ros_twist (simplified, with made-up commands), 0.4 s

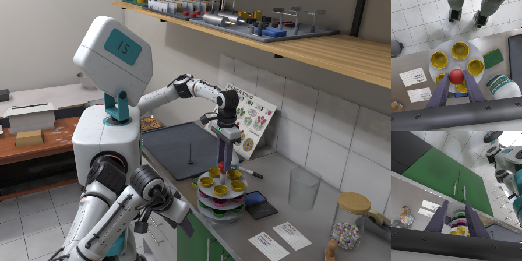R 263 -369 212, 34 37 -86, -73 68 0, 44. L 447 -47 211, 0 0 -100, -33 94 0, 37. Base. Camera 197 -1117 878, 12 89 -43, 99 -12 2

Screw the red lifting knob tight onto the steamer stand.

right_twist: {linear: {x: 0.000, y: 0.000, z: 0.000}, angular: {x: 0.00, y: 0.00, z: 0.00}}
right_gripper: {position: 0.044}
left_twist: {linear: {x: -0.002, y: 0.000, z: 0.002}, angular: {x: 0.00, y: 0.00, z: -1.99}}
left_gripper: {position: 0.024}
cmd_vel: {linear: {x: 0.000, y: 0.000}, angular: {z: 0.000}}
